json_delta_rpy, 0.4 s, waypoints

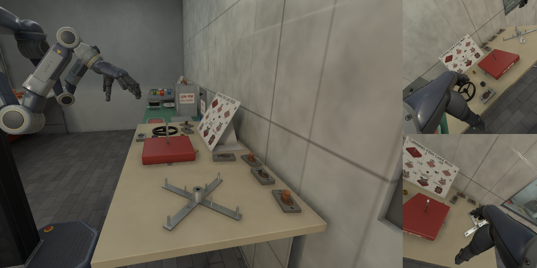R 536 -181 328, 12 9 -99, 98 -14 11, 96, tips 15 -12 123, 21 106 124, 4 106 125, -13 107 122, -28 104 102. L 407 285 309, 8 -15 -99, -96 24 -11, 96, tips 15 12 123, 21 -106 124, 4 -106 125, -13 -107 122, -28 -104 102. Base. Camera 682 -994 443, 18 93 -33, 98 -19 0

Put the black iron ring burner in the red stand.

{"right": {"position": {"x": 3.7, "y": -5.8, "z": -3.1}, "rotation": {"roll": 0.2, "pitch": 0.1, "yaw": 0.0}}, "left": {"position": {"x": 3.3, "y": -5.3, "z": 0.0}, "rotation": {"roll": 0.2, "pitch": 0.1, "yaw": -0.1}}, "base": {"forward": 45.0, "left": -69.2, "turn_left": 0.1}}
